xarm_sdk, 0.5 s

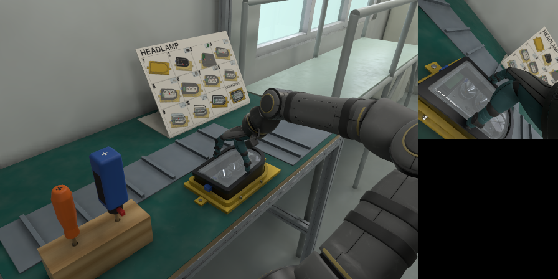R 397 -300 60, 1 -1 -100, 100 1 1, 81, tips 13 -13 102, 18 90 104, 3 91 104. Base. Camera -2 215 507, 59 -63 -51, -73 -68 1
arm.set_servo_cartesian([397.1, -299.6, 60.1, 179.5, 0.4, 90.6])
arm.set_gripper_position(850)
arm.move_thumb(13.0, -13.0, 101.6)
arm.move_index(17.9, 89.8, 104.0)
arm.move_middle(3.1, 91.5, 103.6)
base.move(0.0, 0.0, 0.0)

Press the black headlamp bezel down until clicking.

arm.set_servo_cartesian([395.4, -300.4, 60.2, 180.0, 0.1, 90.4])
arm.move_thumb(12.0, -12.7, 102.5)
arm.move_index(18.0, 91.0, 102.9)
arm.move_middle(4.2, 91.8, 104.8)
